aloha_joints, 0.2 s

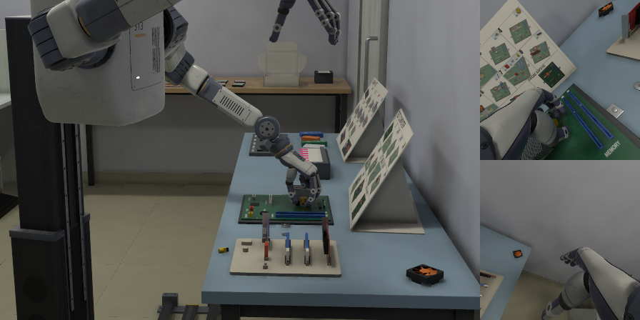R joints 112 18 -78 112 -100 102 -89, 452 18 1336, 0 0 -100, 100 0 0, 96, tips 15 -12 123, 21 106 124, 4 106 125, -13 107 122, -28 104 102. L joints -46 62 14 91 76 -21 -14, 340 566 849, 0 0 -100, -100 -2 0, 24, tips 15 -27 124, 24 -66 125, 6 -66 125, -10 -40 66, -21 -39 60. Torso joints 844. Base. Camera 749 -1410 1431, -28 93 -23, 96 29 0
[-0.796, 1.090, 0.243, 1.585, 1.333, -0.363, -0.236, 0.25, 0.015, -0.027, 0.124, 0.024, -0.066, 0.125, 0.006, -0.066, 0.125, -0.010, -0.040, 0.066, -0.021, -0.039, 0.060, 1.961, 0.317, -1.362, 1.951, -1.753, 1.776, -1.552, 1.00, 0.015, -0.012, 0.123, 0.021, 0.106, 0.124, 0.004, 0.106, 0.125, -0.013, 0.107, 0.122, -0.028, 0.104, 0.102, 0.844, 0.000, 0.000, 0.000]

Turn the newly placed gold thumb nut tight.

[-0.736, 1.106, 0.199, 1.547, 1.368, -0.371, -0.265, 0.25, 0.015, -0.027, 0.124, 0.024, -0.066, 0.125, 0.006, -0.065, 0.124, -0.010, -0.040, 0.066, -0.021, -0.039, 0.060, 1.961, 0.315, -1.363, 1.947, -1.754, 1.775, -1.553, 1.00, 0.015, -0.012, 0.123, 0.021, 0.106, 0.124, 0.004, 0.106, 0.125, -0.013, 0.107, 0.122, -0.028, 0.104, 0.102, 0.844, 0.000, 0.000, 0.000]
